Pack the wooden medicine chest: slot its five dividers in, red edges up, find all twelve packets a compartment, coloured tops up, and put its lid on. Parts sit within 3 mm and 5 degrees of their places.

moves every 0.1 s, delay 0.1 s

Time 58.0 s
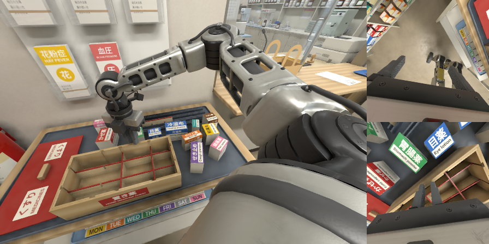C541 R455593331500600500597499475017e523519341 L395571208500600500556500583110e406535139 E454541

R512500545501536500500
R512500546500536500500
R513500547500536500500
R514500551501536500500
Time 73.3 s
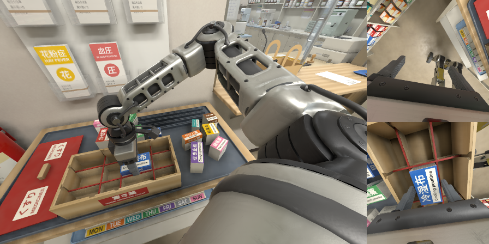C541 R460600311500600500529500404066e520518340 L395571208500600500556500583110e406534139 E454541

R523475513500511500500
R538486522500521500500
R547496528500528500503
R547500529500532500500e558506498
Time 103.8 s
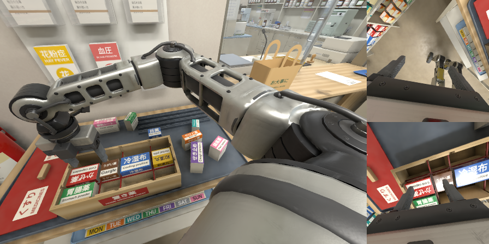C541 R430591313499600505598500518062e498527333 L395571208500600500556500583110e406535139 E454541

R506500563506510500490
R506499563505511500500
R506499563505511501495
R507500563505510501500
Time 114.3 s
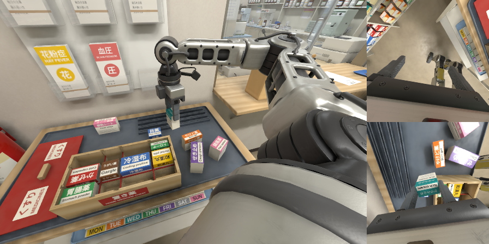C541 R488577347501600500554500416051e561524340 L395571208500600500556500583110e406534139 E454541

R459500477500464501500
R460500477500465500500
R459501476499465500500
R458500476499464500500
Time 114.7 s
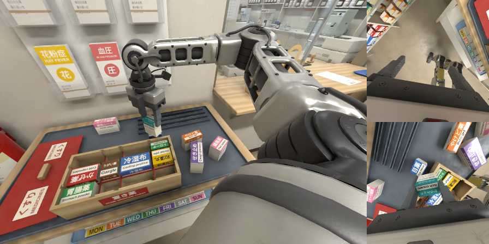C541 R470578336500600500589500455051e544521343 L395571208500600500556500583110e406534139 E454541

R456500475500464500500
R452499472500465501500e449497493
R450500471500467501500e446496488
R455502474500474500500
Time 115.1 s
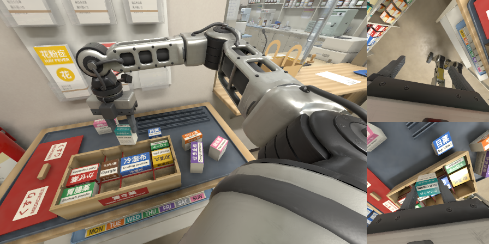C541 R450577325500600500600500507051e523520342 L395571208500600500556500583110e406534139 E454541

R465505480500483500500
R481507489500492501500
R493509496500497501500
R499507500
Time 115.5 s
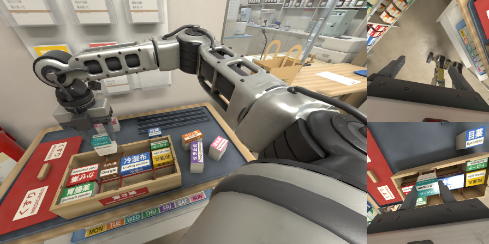C541 R437580317500600500596500529051e507520337 L395571208500600500556500583110e406534139 E454541

R500504501
hold
hold
hold
R501505500500501500500
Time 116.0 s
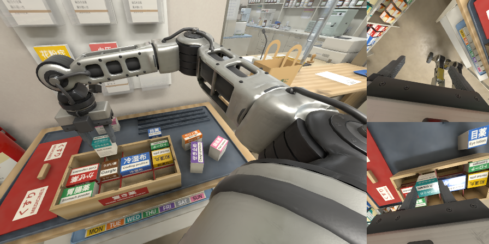C541 R437581318500600500596500529051e507522337 L395571208500600500556500583110e406534139 E454541

R501512501
R500518501
R500523502
R500532501
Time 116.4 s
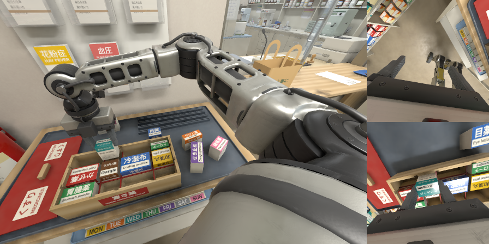C541 R437587318500600500596500528051e507524337 L395571208500600500556500583110e406534139 E454541

R500538500
R500532499
R500520500
R500509500
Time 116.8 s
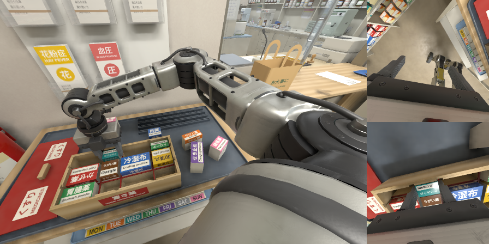C541 R437601318500600500596500528051e506531337 L395571208500600500556500583110e406534139 E454541

hold
hold
R500501499500500500511
hold
hold
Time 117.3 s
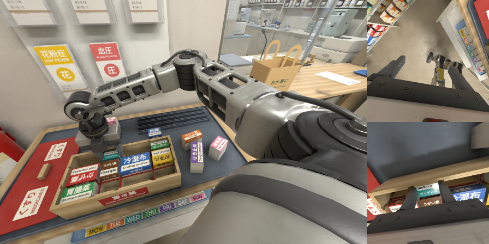C541 R437602318500600500596500528059e505532337 L395571208500600500556500583110e406534139 E454541

hold
R500494500
R500485500
R502472501
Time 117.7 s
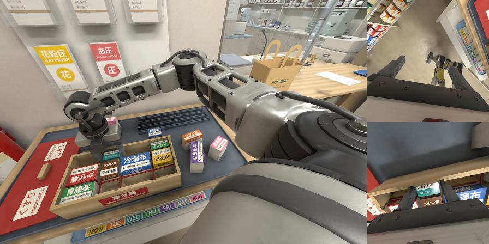C541 R437602318500600500596500528062e505532337 L395571208500600500556500583110e406534139 E454541

R507460502
R520458504500502500500
R538468507500506500500e537481511
R551480511500510499500e549485512
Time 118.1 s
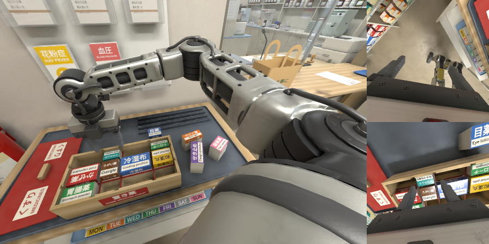C541 R441587319500600500596500527062e511524339 L395571208500600500556500583110e406534139 E454541

R558487512500512499500
R560490512500514500500
R560490512500516500500
R560490512499517499500
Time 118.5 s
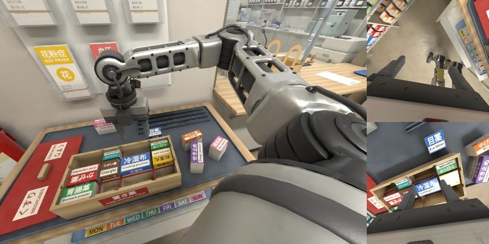C541 R465580324499600501599501510062e535521343 L395571208500600500556500583110e406535139 E454541

R560490512499517499500
R561490512500516499500
R561490511500516499500
R557491511500514500500
